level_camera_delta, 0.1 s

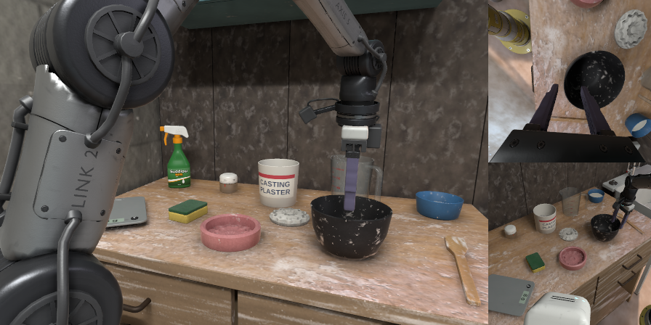R 193 173 547, 4 99 14, 34 -14 93, 44. Camera 1161, 0 20 98, 100 0 0

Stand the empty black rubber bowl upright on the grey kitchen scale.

R500507500
